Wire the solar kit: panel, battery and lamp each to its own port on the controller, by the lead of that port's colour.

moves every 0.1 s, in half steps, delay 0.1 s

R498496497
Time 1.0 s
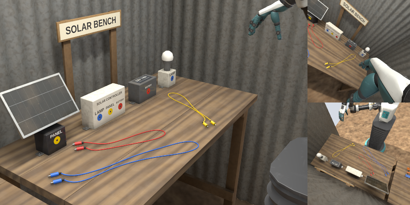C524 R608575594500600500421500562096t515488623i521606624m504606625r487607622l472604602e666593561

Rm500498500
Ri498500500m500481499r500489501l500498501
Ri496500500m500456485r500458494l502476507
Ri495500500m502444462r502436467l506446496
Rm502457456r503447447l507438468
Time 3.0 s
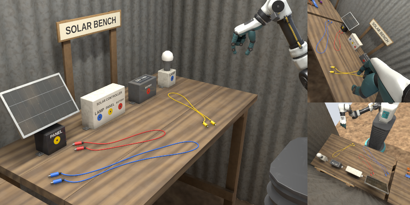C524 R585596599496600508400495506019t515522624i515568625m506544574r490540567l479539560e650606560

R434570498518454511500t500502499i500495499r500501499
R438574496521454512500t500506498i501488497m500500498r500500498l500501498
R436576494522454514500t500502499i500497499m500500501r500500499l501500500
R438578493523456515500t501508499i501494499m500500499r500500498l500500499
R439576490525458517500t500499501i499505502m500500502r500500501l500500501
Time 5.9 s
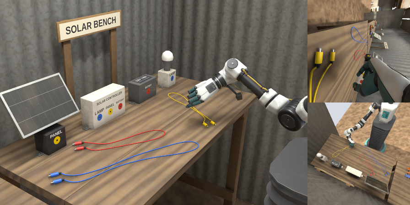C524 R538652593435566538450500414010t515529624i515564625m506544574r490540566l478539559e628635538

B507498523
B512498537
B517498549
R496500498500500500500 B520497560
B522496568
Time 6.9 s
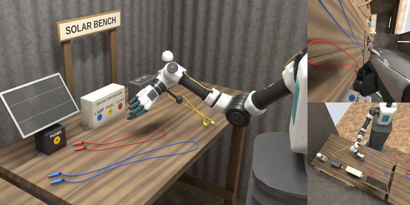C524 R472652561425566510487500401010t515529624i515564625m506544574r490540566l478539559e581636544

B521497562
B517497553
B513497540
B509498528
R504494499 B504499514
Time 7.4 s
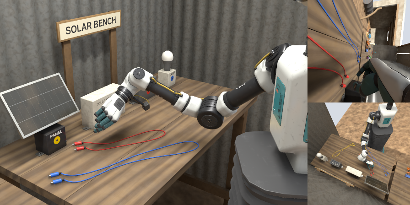C524 R447652537425566496505500400010t515529624i515564625m506544574r490540566l478539559e553636540

hold
hold
hold
hold
hold
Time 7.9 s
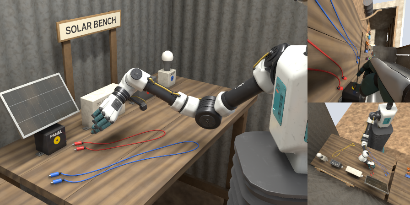C524 R445652534425566494508500400010t515529624i515564625m506544574r490540566l478539559e550636540

hold
hold
hold
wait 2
R492504503t500499500i500502500
R483512507
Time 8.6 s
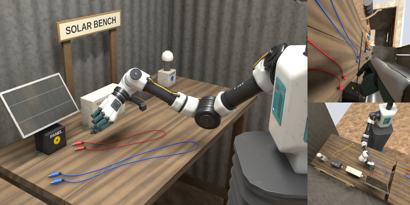C524 R444652534425566494508500400010t515529624i515564625m506544574r490540566l478539559e550635540

R471520511
R466526515
R460534517
R459542518
R462544513
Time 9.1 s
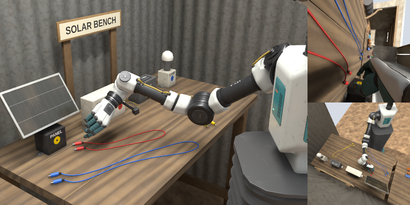C524 R436659538425566494508500400012t515528624i515566625m506544574r490540566l478539559e543631538

R470540510
R480534502
R487526499
R493518497
R499510498
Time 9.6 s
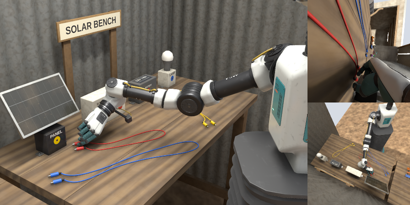C524 R430668539425566494508500400012t515528624i515566625m506544574r490540566l478539559e533620535

hold
R503502498500500500500
hold
hold
Rt501500501
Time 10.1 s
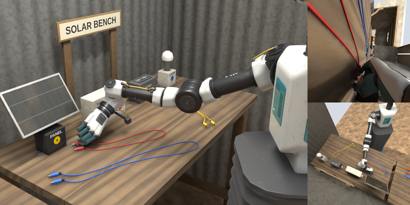C524 R429669539424565494508500400012t514528624i515565625m506544574r490540566l478539559e531617534

Rt501504500i500497500
Rt501505500
R505500496t501506500i500496500
Rt501505500i501496500
Rt501505500i501495500
R504500499t501505500i501495500
Rt501505500i501494500
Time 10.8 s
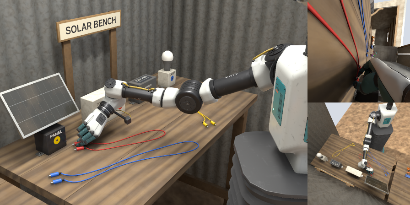C524 R429669539424565494508500400005t514533625i515563626m506544574r490540566l478539559e532618534

Rt500505500i501493500
R504500499t501504498i501493498
Rt501510496i502487495m500500497r500501498l501500498
Rt502516493i503481492r500500497
Rt502516494m500500497l501500497
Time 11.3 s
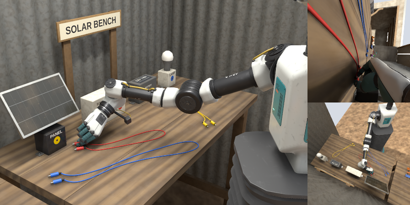C524 R429669539424565494508500400001t515537624i515561626m506544574r490540565l478539559e532618534

Rm500500497r500500497
Ri503482493m500500497r500500497l501500498
Rm500500497l500500498
Rm500500497r500500497l500500498
hold
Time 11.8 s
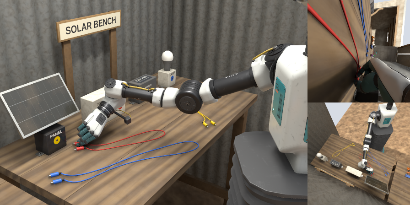C524 R429669539424565494508500400000t515538624i515560626m506544569r490540561l479540555e532618534

R503492498500500500500m500500497r500501497l500501498
R506478501
R511460505500502500500t501513496i503485495m500500497r500501498l500501498
R523440515502506499500t500508498i502490497m500500497r500501498l500501498
R537432527502510499500t500506498i501492497m500501498
R555432542500518500500r499502499
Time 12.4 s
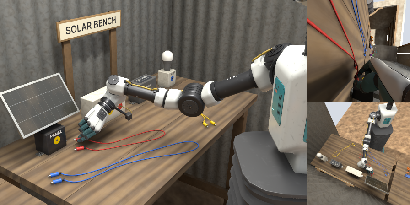C524 R430663541425565495507500400000t515537624i516560626m506544564r490541557l478541552e536623536

R569438554500524500500t500509497i501489497
R583448566500530500500t501511496i502488496
R592454576500534500500t501513496i502486496
R597466583500536500500t502515495i503484494
R599474586500538500500t501516494i503483493
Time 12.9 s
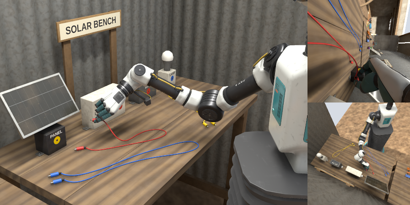C524 R447650555426566511486500401000t515537624i516560626m506545563r490543556l478541551e557633551

R599484589501538502500i503482493
R597490590501538502500
R587496583500536500500t501515495i503483494m500500499
R574500578500534500500i503484494
R551502560500526500500i503483493
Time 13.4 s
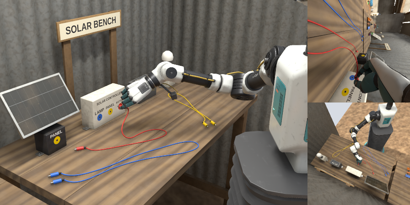C524 R471647578433566533456501410000t515538624i516560625m507545563r490543556l478541551e591620575

R527504544500516500500
R512504526500508500500i503483494
Rt501510497i502489497
Rt501507498i501492498
Rm500500501
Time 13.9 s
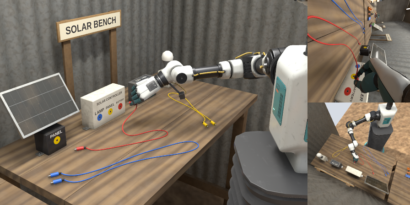C524 R478648588437566542445500417000t515538624i516560626m507545562r490543556l478541551e599604583

R500496497
Rt500507498
hold
hold
B497497500
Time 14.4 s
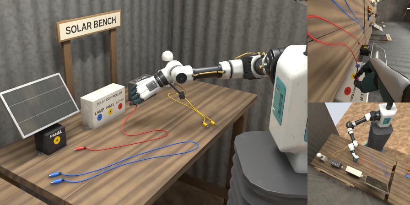C524 R478648588438566542445500417001t515537624i515560626m507545563r490543556l478541551e599605582

B494492500
B489486500
B486482500
B482477500
B479474500
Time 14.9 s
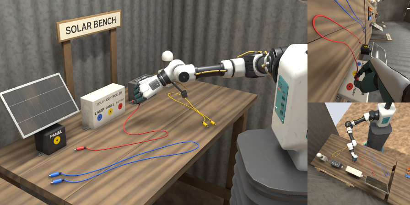C524 R480648592438566542445501417001t515537624i515560626m507545563r490543556l478541551e603604587

B477471500
B475469501
B474466501
B472465500
B473466500
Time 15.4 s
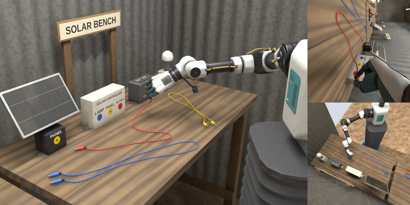C524 R493648606438566542445501417001t515537624i515560626m507545563r490543556l478541551e616605602

B473466500
B475468500
B476470500
B478473500
B482477500
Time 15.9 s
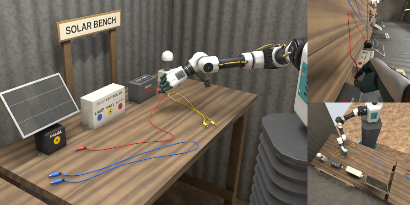C524 R508648623437566542445500417001t515537624i515560626m507545563r490543556l478541551e631605618

B485481500
B489486501
B492491501
B496496500
hold
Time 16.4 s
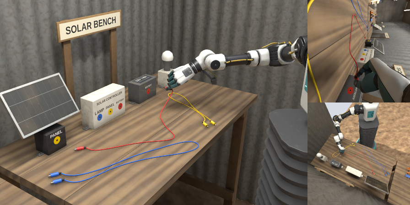C524 R518648633437566541445500416001t515537624i515560626m507545563r490543556l478541551e638605627

hold
R499498498500502500500
hold
hold
hold
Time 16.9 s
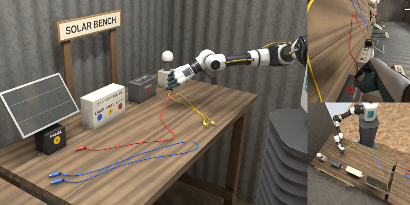C524 R517648633438566542445501417001t515537624i515560626m507545563r490543556l478541551e639605627

hold
hold
R492504506500502500500t501508498i502490497
R481514514500506500500t501509497i502489496
R468524523499508498500t501510497i502488496
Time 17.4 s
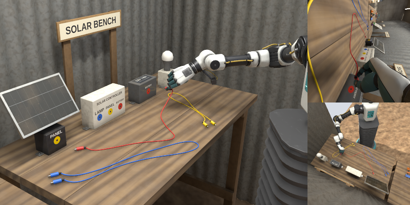C524 R517649633438566542444501417001t515537624i516560626m507545563r490543556l478541551e639606627

R460530529499508498500
R451532535499506498500
R448530538500506500500
R452522532t501513496i502486496
R458514528t501515495i502484495
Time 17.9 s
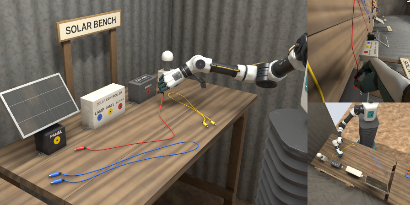C524 R506657642441567545439500421000t515537624i516560626m507545563r490543556l478541551e625625616

R468504521t501517494i503482493
R479500515t502519493i504479492
R490496507t501512496i502486495m500500499
Rt501510497i501489496
hold
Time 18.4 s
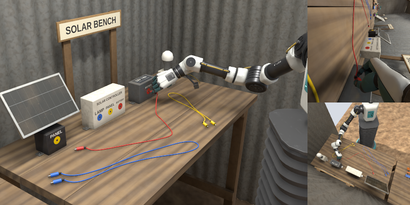C524 R500659647441567545439500421000t515538624i517559626m507545563r490543556l478541551e613628610

hold
hold
R499496498t501513495i502486495
R497496500t501514495i502485495
R496494501
R495494504
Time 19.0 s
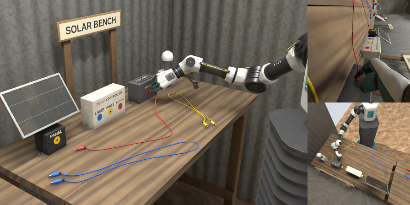C524 R499659647441567546439500421000t515537624i516560626m507545562r490543556l478541551e612628610

R495494504500498500500
R495496504500496500500
Rt501515495i503483494
Rt502518493i504480492
R497496500t502521491i504478490
